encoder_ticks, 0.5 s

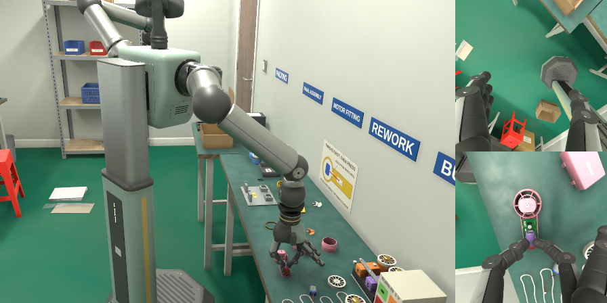R joints 85 133 -123 98 -52 -1 93, 21 -669 37, 2 -2 -100, 76 -65 2, 4, tips 0 -11 144, 23 103 129, 0 10 146, -23 101 130. L joints 19 135 -16 129 -66 36 -146, 313 465 375, 0 0 -100, 0 -100 0, 126, tips 0 76 145, 23 -74 147, 0 -74 147, -23 -74 147. Torso joints 796. Base. Camera -759 -1164 727, 67 65 -35, 71 -70 4
3013,3563,654,3159,1454,2034,3109,4,0,-11,144,23,103,129,0,10,146,-23,101,130,2259,3578,1864,3521,1300,2458,382,126,0,76,145,23,-74,147,0,-74,147,-23,-74,147,796,0,0,2048

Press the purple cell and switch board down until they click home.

3036,3546,613,3132,1478,2034,3102,0,0,-8,143,23,99,133,0,4,144,-23,100,131,2258,3581,1872,3524,1299,2462,388,126,0,76,145,23,-74,147,0,-74,147,-23,-74,147,795,0,0,2048
